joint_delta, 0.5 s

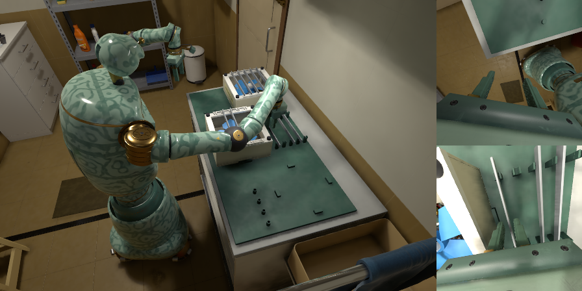R joints 90 19 -56 55 112 -135 3, 664 -216 892, -1 0 -100, 97 -25 0, 20. L joints 109 58 -73 122 154 -135 -107, 429 249 994, 0 0 -100, -69 -72 0, 60. Torso joints 214. Base. Camera 75 -841 1659, 31 61 -73, 87 -49 -4

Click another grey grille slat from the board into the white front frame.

R482502505504474525482500 B500500500
